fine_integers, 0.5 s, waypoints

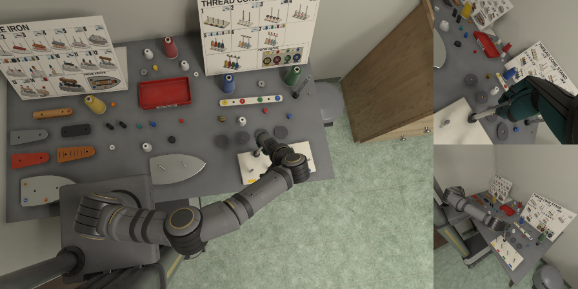R 201 -486 172, 0 0 -100, 96 27 0, 6, tips 12 29 104, 18 48 105, 3 48 105. Base. Camera 48 -312 1095, 19 -3 -98, -15 -99 0
20073,-48619,17179,-18997,-25001,72,614,1202,2923,10450,1769,4755,10517,339,4839,10517,0,0,0

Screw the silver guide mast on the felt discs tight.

20157,-48439,17049,-29917,-9454,-20,0,1387,3475,10259,1783,4485,10435,329,4701,10436,11,5,1
